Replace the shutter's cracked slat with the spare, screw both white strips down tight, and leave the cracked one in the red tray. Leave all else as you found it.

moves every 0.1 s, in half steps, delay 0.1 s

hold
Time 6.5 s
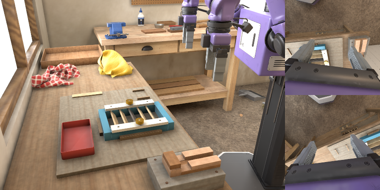C525 R550568523500600500498500400094e584506599 L555569431500600500498500400094e608489491

Le506494492
Le518488478
Le525484468
hold
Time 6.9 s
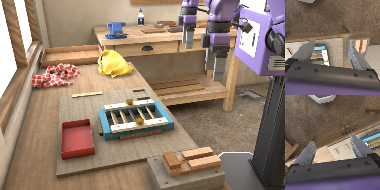C525 R550568523500600500498500400094e584506599 L555569431500600500498500400094e609488490

hold
hold
hold
B502500502
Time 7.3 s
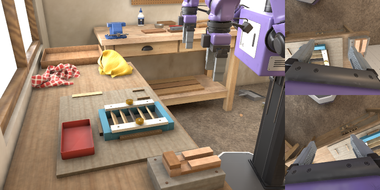C525 R550568523500600500498500400094e584506599 L555569431500600500498500400094e612487487

B509500509
B521500522
L496502498 B533501535
B545502546
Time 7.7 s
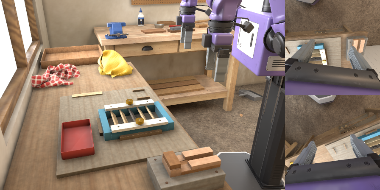C525 R546568519499600500502500400094e578506597 L555569427499600500502500400094e609487486

R493504496 B554503555
L497502496 B560503561
R500500496 B564504565
B566504567
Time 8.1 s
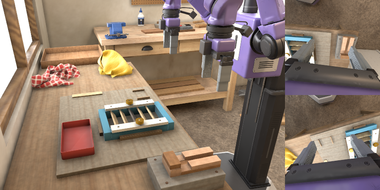C525 R526568499500600500519500402094e548506583 L550569410500600500519500402094e596487478

B565504567
L501502498 B562504562
B556503557
B548503548
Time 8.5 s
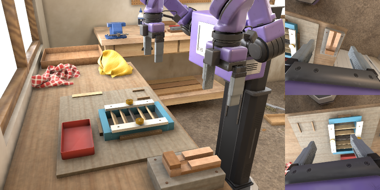C525 R508568472500600500538500407094e513506559 L549569390500600500538500407094e581487465

B537502538
R504498504 B526501525
L503496504 B513501512
L501496507
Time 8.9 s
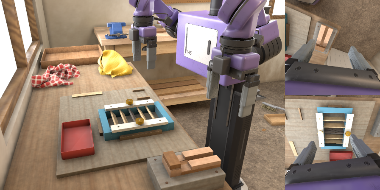C525 R500569457500600500547500412094e495506541 L550570379500600500547500412094e573487456

hold
L503498504
R500500500
hold
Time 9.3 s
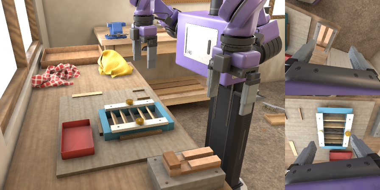C525 R501568457500600500547500412094e494506541 L550569380500600500547500412094e573487456

hold
hold
hold
hold
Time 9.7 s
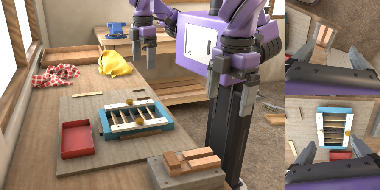C525 R501568457500600500547500412094e494506540 L550569380500600500547500412094e573487456

hold
B500500500
R498500499
R494504499498502504500
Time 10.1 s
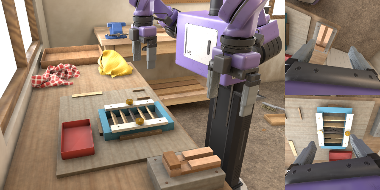C525 R501568457500600500547500412094e494506540 L550569379500600500547500412094e573487456

R482510496496504509500
R466516492491508518500
R451520487487510525500
R439524483482512531500
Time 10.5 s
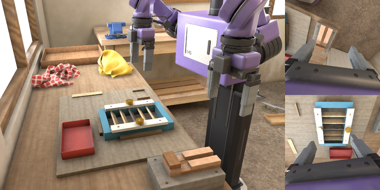C525 R496571455491599495543500410094e493506541 L550569379500600500547500412094e573487456

R432526479476512535500
R424524473470512537500
R422522468465510538500e497496514
R428518462459506538500e499494515
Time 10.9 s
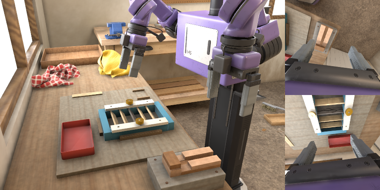C525 R485575452472595483538495408094e493506543 L550569380500600500547500412094e573487456

R442512455452498534500e500494518
R459506448446490527500e496496521
R485500441442480518500e494500521
R514494436441470506500e489504521
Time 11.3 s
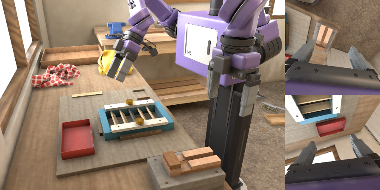C525 R475577443456579457542475412094e492505545 L550569380500600500547500412094e573487456

R549486428442458496500e486508520
R585476428445448486500e482512518
R615468435449438477500e478518518
R641462450455428469500e475524519
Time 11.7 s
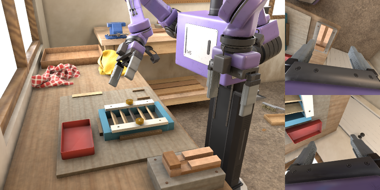C525 R487574429479557420561444444094e489507549 L550569380500600500547500412094e573487456

R655458472465422467500e471530517
R657462500479416467500e470534516
R648472530491416473500e468538515
R631490556505418480500e470540516
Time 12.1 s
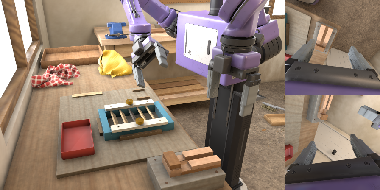C525 R511568427523543413565427481094e486510551 L550569380500600500547500412094e573487456

R606512580519422489500e470542514
R573534595531430500500e473542513
R539554605541440512500e474542512
R504568607547450523500e478538513
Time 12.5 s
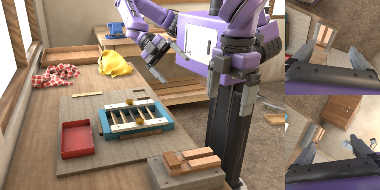C525 R529572443562553442566425502094e480519554 L550569380500600500547500412094e573487456

R470576606550462534500e480536513
R440576597548472542500e482534513
R418572589547484548500e483532512
R403564579544492551500e486530511
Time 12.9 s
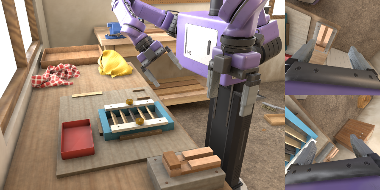C525 R523583459558576470579439498094e477523556 L550569380500600500547500412094e573487456

R393554567538500553500e488526510
R389544556534506553500e489526508
R391532548529510550500e492520507
R397522540523512547500e493518505
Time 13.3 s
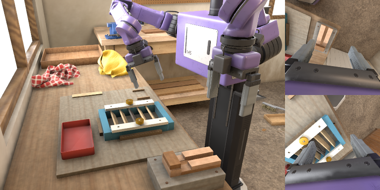C525 R504593471531595489594468487094e475529559 L550569380500600500547500412094e573487456

R410512533518512540500e495514506
R424506527514512534500e496512504
R441502520509510527500e497510501
R458500513506506519500e498506504
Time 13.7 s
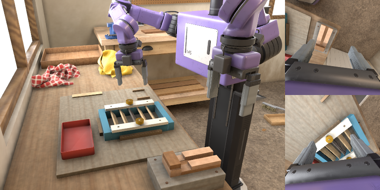C525 R488595476507600498597493477094e474532560 L550569380500600500547500412094e573487456

R477500506504504511500e499504502
hold
R497500501501500503500
hold
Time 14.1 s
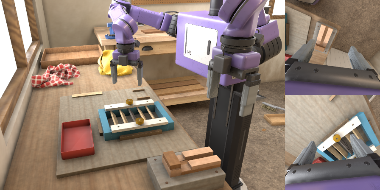C525 R484595477500600500597500475094e473533560 L550569380500600500547500412094e573487456

hold
R503500499500510500460 L487508513500530500460
R503502499500522500460 L472516529500564500460
R501504498500538500471 L458526544500598500460
